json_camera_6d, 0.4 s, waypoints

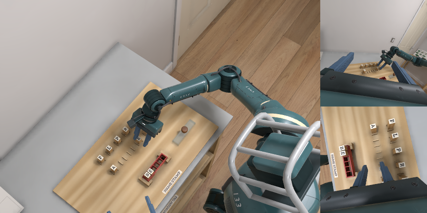R -72 126 1668, -25 71 66, -80 -54 27, 36. L -93 304 1320, -35 -80 49, 93 -35 8, 110. Base. Camera 1628, 1 -46 -89
{"right": {"position": [-0.072, 0.126, 1.668], "rotation": [-0.546, 0.459, -0.701, -0.799, -0.538, 0.270], "gripper": 0.036}, "left": {"position": [-0.093, 0.304, 1.320], "rotation": [-0.110, -0.483, -0.869, 0.931, -0.355, 0.080], "gripper": 0.110}, "base": [0.000, 0.000, 0.000]}

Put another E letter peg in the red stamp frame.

{"right": {"position": [-0.082, 0.105, 1.683], "rotation": [-0.547, 0.462, -0.698, -0.798, -0.541, 0.267], "gripper": 0.036}, "left": {"position": [-0.093, 0.304, 1.320], "rotation": [-0.110, -0.483, -0.869, 0.932, -0.355, 0.080], "gripper": 0.110}, "base": [0.000, 0.000, 0.000]}
